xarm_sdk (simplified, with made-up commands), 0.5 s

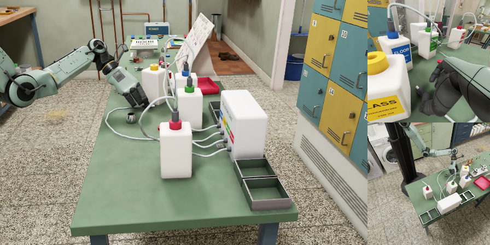R 655 177 32, 50 3 -87, 5 -100 -1, 19, tips 22 29 128, 23 83 130, 8 52 89, -13 48 80. Camera 293 -928 516, 39 81 -45, 90 -44 0
arm.set_servo_cartesian([655.4, 177.0, 32.4, -179.6, -30.1, 2.9])
arm.set_gripper_position(144)
arm.move_thumb(22.5, 28.9, 128.4)
arm.move_index(22.7, 82.9, 130.2)
arm.move_middle(8.2, 51.9, 89.5)
arm.move_ring(-13.4, 48.3, 79.5)

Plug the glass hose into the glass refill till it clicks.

arm.set_servo_cartesian([671.1, 181.9, 5.3, -179.6, -30.1, 2.4])
arm.set_gripper_position(122)
arm.move_thumb(22.5, 30.9, 129.1)
arm.move_index(23.1, 81.3, 130.7)
arm.move_middle(7.7, 52.7, 89.5)
arm.move_ring(-13.4, 48.3, 78.2)
